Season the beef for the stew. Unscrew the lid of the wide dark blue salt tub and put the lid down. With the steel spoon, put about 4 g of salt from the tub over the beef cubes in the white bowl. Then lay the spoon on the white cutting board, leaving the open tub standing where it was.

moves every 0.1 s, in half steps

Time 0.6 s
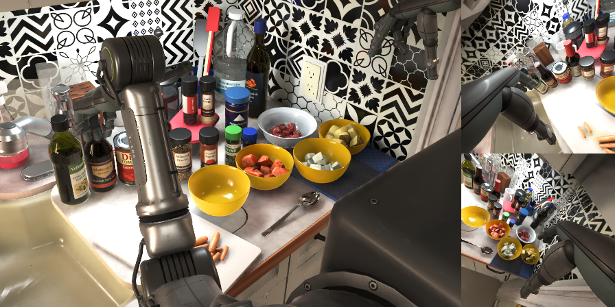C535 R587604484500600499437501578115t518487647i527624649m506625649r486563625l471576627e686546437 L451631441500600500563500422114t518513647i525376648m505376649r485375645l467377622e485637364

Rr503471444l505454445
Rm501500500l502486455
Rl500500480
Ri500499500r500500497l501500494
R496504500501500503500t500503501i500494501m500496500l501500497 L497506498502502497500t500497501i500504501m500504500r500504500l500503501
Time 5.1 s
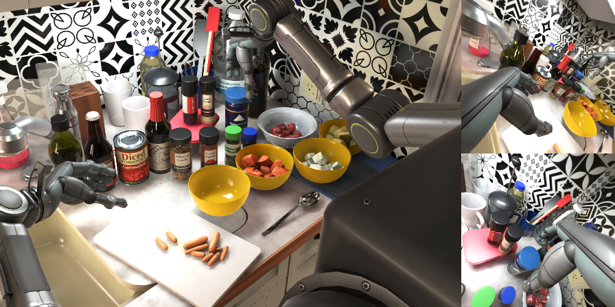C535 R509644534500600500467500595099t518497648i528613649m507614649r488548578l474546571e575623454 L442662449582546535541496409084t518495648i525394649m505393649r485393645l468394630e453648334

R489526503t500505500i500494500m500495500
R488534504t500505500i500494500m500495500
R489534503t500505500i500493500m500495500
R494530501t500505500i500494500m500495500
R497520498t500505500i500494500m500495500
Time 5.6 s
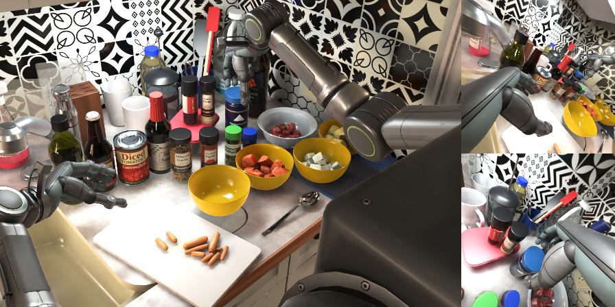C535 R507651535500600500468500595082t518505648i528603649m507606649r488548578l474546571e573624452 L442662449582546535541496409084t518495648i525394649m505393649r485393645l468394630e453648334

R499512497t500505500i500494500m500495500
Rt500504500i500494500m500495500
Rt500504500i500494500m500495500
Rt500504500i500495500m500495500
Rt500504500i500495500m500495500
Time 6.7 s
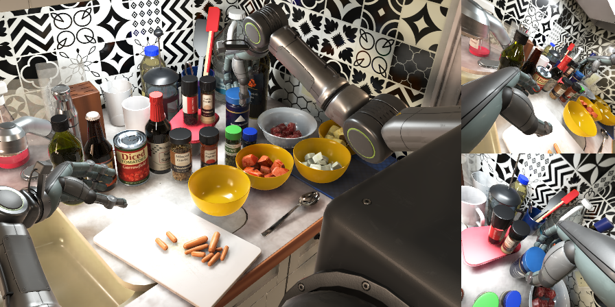C535 R506652535500600500468500595061t518513648i528592649m507592649r488548578l474546571e573625452 L442662449582546535541496409084t518495648i525394649m505393649r485393645l468394630e453648334

Rt502524497i499489499m500491498r500500497l501501497
Rt503538492i498482497m500485495
R501492498t503538492i498482497m500482495r500500496l501501497
R502488497t503539491i498479496m500480494r500500497l501501497
R502476497r500500497
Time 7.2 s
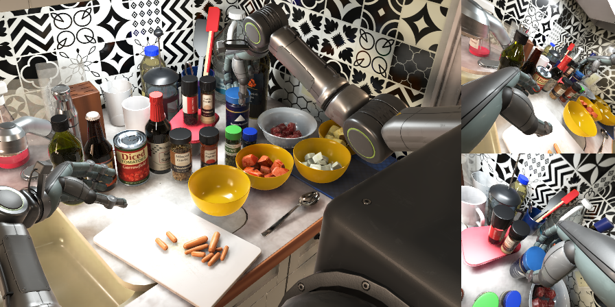C535 R506652535500600500468500595056t518517648i528590649m507592649r488548574l475547567e573625452 L442662449582546535541496409084t518495648i525394649m505393649r485393645l468394630e453648334

R504464493502500501500r500500497l500501497
R509446489506500506500r500501497l500500497 L502498497
R516432482510500511500
R524420473517500515500t503539490i498481496r500501497l500501497
R536414461521500520500
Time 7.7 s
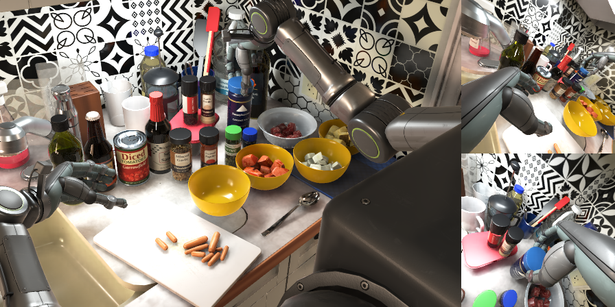C535 R508643533496600504468495595055t518517648i529589649m508591649r488549570l475548563e576626453 L442662449582546535541496409084t518495648i525394649m505393649r485393645l468394630e453648334

R548414450524500522500r500501497l500501498
R558422437521500523500
R568432425515496517500
R571444412506490509500r499502499l500501499
R561452399496482500500
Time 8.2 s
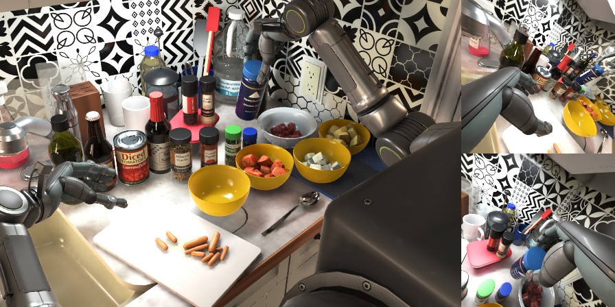C535 R518628523483597517469478592055t518517648i529589649m508591649r488550567l474549561e592634451 L442662449582546535541496409084t518495648i525394649m505393649r485393645l468394630e453648334

R544458391485476493500
R514460384479472492500
R484464382475470491500
R452468385477474495500
R427474391478480498500
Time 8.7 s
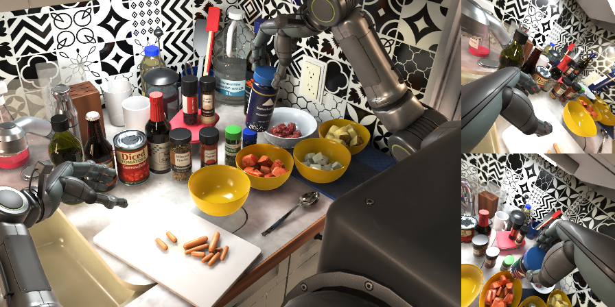C535 R521621501485599504454489588055t518517648i529589649m508591649r488551567l474550560e595633452 L443662449582546535541496409084t518495648i525394649m505393649r485393645l468394630e453648334

R406482397482488503500
R395492404485494505500
R386502410489498507500
R382510417490502508500
R382520421492506509500
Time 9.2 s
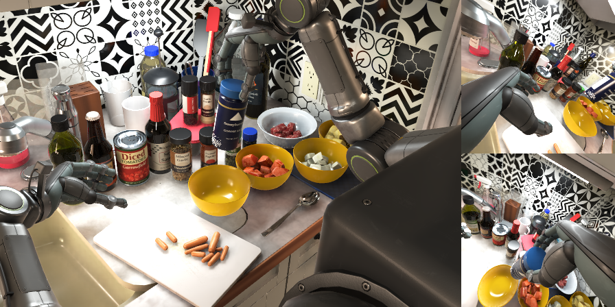C535 R501621483482598494450496586055t518517648i529589649m508591649r488551567l474550560e572636443 L442662449582546535541496409084t518495648i525394649m505393649r485393645l468394630e453648334

R382528424493510507500 L504498498
R384538425494514506500 L509498501
R387546427495516504500 L518500504
R395556430497518501500 L533504511
R405562434497518498500 L549506519
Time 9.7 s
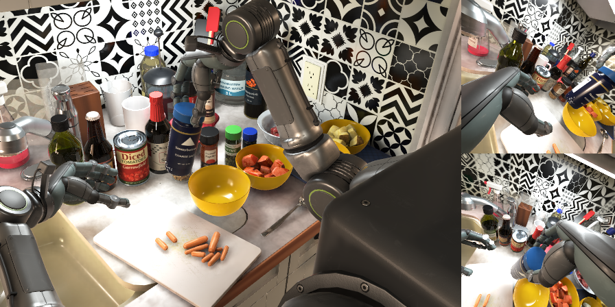C535 R478628469478597491457498591055t518517648i529589649m508591649r488551567l474550560e550641422 L444662450582546535541496409084t518495648i525394649m505393649r485393645l468394630e454649334

R418564439498516496500 L564510526
R431562448498516496500 L575512530
R448552458498512496500 L580514534
R465540469499510497500 L582514535
R481522481 L580512534
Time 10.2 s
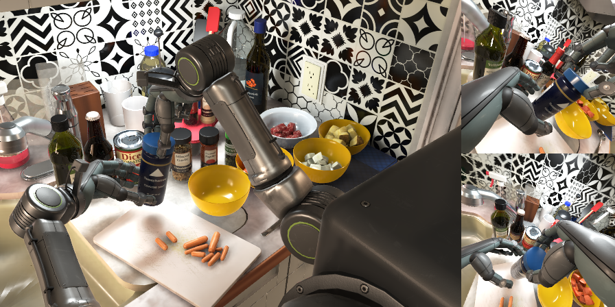C535 R465640460480598491466501594055t518517648i529589649m508591649r488551567l474550560e539643403 L457665456582546535541496409084t518495648i525394649m505393649r485393645l468394630e464652338

R492510490500504500500 L575512530
L564510526
L549508519
L531504510
Rt504539490 L517500503
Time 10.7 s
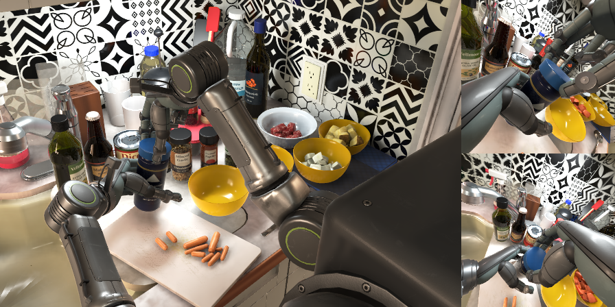C535 R463642459480598492468501595055t518517648i529589649m508591649r488551567l474550560e538643401 L469667461582546535541496409084t518495648i525394649m505393649r485393645l468394630e472653342

hold
hold
hold
Li500501500m500502500r500502500l499500500
Lt500497500i500505500m500505500r500505500l499503500
Lr500505500l499503500
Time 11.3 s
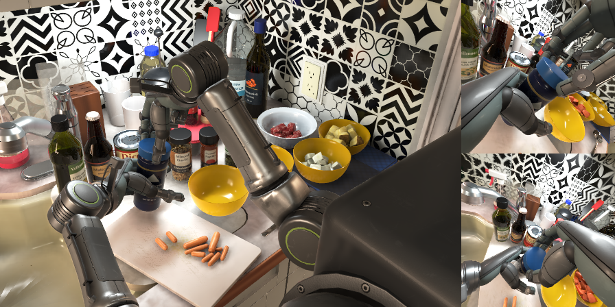C535 R463642459480598492468501595055t519517648i529589649m508591649r488551567l474550560e538643401 L469667461582546535541496409082t518495648i525395649m505395649r485395645l468397631e473653342

Li500505500m500505500r500505500l499501499
Lt500497500i500505500m500505500r500505500l499498498
Lt500497500i500505500m500505500r500505500l499496498
Li500505500m500505500r500505500l500493498
Lt500497500i500505500m500505500r500505500
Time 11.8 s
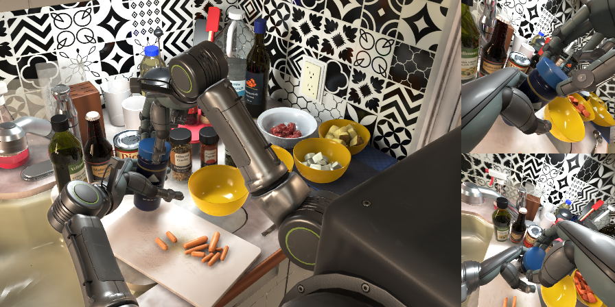C535 R463642459480598492468501595055t519517648i529589649m508591649r488551567l474550560e538643401 L469667461582546535541496409070t518490648i525403649m505403649r485403645l467396630e473653342

Lt500497500i500505500m500505500r500505500
Lt500497500i500505500m500505500r500505500
Lt500496500i500505500m500505500r500505500
Lt500496500i500505500m500505500r500505500
Lt500496500i500505500m500505500r500505500
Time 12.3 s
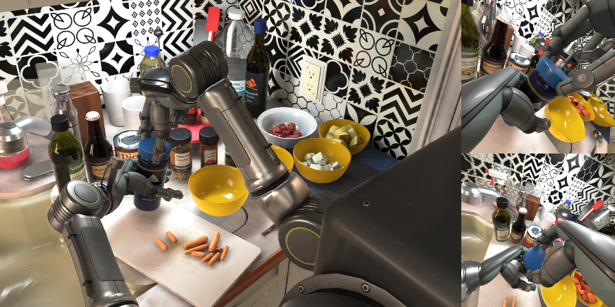C535 R463642459480598492468501595055t519517648i529589649m508591649r488551567l474550560e538643401 L469667461582546535541496409057t518486648i525411649m505411649r485410645l468393630e473653342

L503498499t500496500i500505500m500505500r500505500
Lt500495500i500505500m500505500r500505500
Lt500495500i500505500m500505500r500505500
Lt500495500i500505500m500505500r500505500
Lt500495500i500505500m500505500r500505500
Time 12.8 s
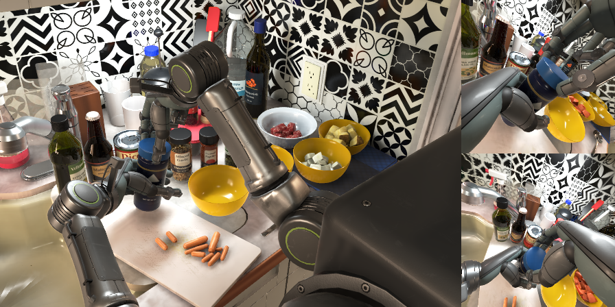C535 R463642459480598492468501595055t519517648i529589649m508591649r488551567l474550560e538643401 L469667461582546535541496409043t518479648i525419649m505419649r485418645l468393630e473653342

Lt500495500i500505500m500505500r500505500
Lt500494500i500505500m500505500r500505500
Lt500494500i500505500m500505500r500505500
Lt500494500i500506500m500505500r500505500
Lt500500499i500506500m500505500r500505500
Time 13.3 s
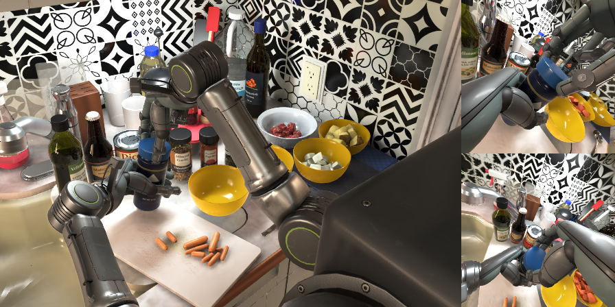C535 R463642459480598492468501595055t519517648i529589649m508591649r488551567l474550560e538643401 L469667461582546535541496409028t518472649i525426649m505426649r485426645l467393630e473653342

Li500500499m500505500r500505500
R504498498 Li500499500m500505500r500505500
Li500498500m500505500r500505500
Lm500505499r500505500
Lm500505500r500505500
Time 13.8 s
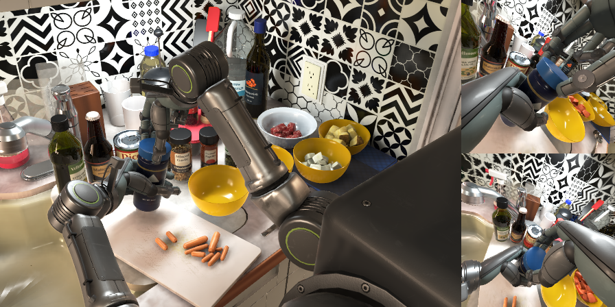C535 R463642459480598492468501595055t519517648i529589649m508591649r488551567l474550560e538643401 L469667461582546535541496409025t518473648i525426649m505434649r486433645l467393630e473653342

Lm500505500r500502500
Lt501487498i500507498m500502499r500502499
Lt502473493i499514495m500504496r500504498l500501500
Ri497480495 Lt503464488i499519493m500506495r500505498
Lt502471490r501507497l500501500
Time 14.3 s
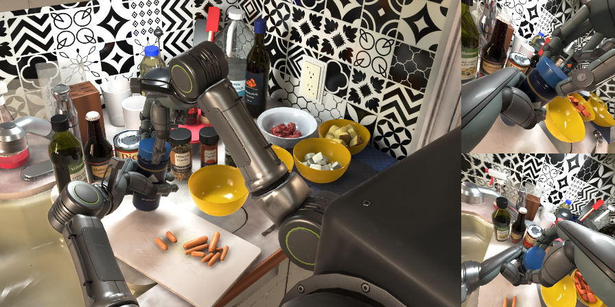C535 R463642459480598492468501595055t520518648i529589649m508591649r488551567l474550560e538643401 L469667461582546535541497409006t519461645i524434646m505441646r485434645l467395630e473654342

L501498498501500498500m500504499r501508497l500502500
Lt502479494
hold
Rt501538490 Lr501507497l500502500
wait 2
Lt502477492m500501499r501506498l500502500
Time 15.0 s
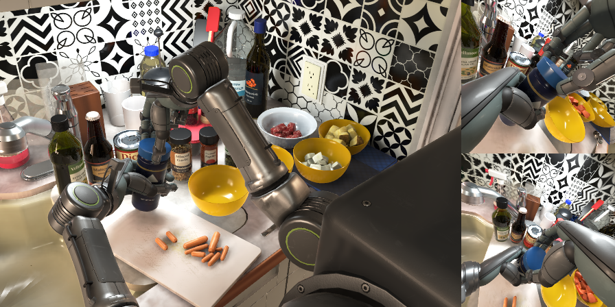C535 R463642459479598492468501595055t520517648i529589649m508591649r488551567l474550560e538643401 L469667461582545536542497409003t518461644i524435646m505445644r486436644l467400630e473654342

hold
hold
hold
Ll500501500
hold
hold
hold
Li500510497m500501499l500501500
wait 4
R502496497500498500500
R502496497502494501500t500538491m500481495
R502496497503486502500
R503496499506472501500
